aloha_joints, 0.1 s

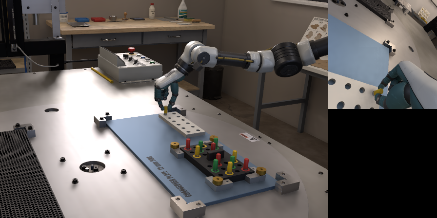R joints 37 51 49 39 -59 0, 481 -706 53, 0 0 -100, 86 -51 0, 1, tips 15 34 124, 16 57 125, 6 43 72, -10 41 64, -21 39 58. Torso joints 406. Base. Camera 1425 316 533, -64 -70 -33, -75 67 4
[0.643, 0.884, 0.862, 0.675, -1.036, -0.001, 0.01, 0.015, 0.034, 0.124, 0.016, 0.057, 0.125, 0.006, 0.043, 0.072, -0.010, 0.041, 0.064, -0.021, 0.039, 0.058, 0.406, 0.000, 0.000, 0.000]

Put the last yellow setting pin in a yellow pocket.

[0.635, 0.899, 0.910, 0.678, -1.072, 0.025, 0.00, 0.016, 0.045, 0.121, 0.018, 0.047, 0.122, 0.006, 0.043, 0.069, -0.010, 0.041, 0.061, -0.020, 0.039, 0.056, 0.406, 0.000, 0.000, 0.000]
